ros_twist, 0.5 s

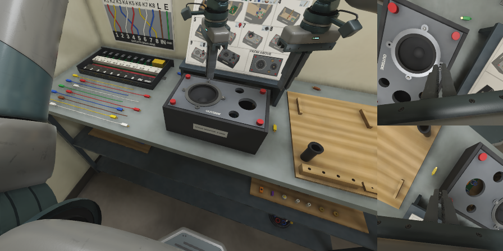R 655 -108 994, 0 0 -100, -43 90 0, 8. L 664 140 971, 0 0 -100, 85 53 0, 7. Base. Camera 129 26 1322, 60 22 -77, 34 -94 0

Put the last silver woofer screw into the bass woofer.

right_twist: {linear: {x: 0.000, y: 0.000, z: 0.000}, angular: {x: 0.00, y: 0.00, z: 0.00}}
right_gripper: {position: 0.000}
left_twist: {linear: {x: 0.001, y: 0.001, z: -0.014}, angular: {x: 0.00, y: 0.00, z: 0.00}}
left_gripper: {position: 0.000}
cmd_vel: {linear: {x: 0.000, y: 0.000}, angular: {z: 0.000}}
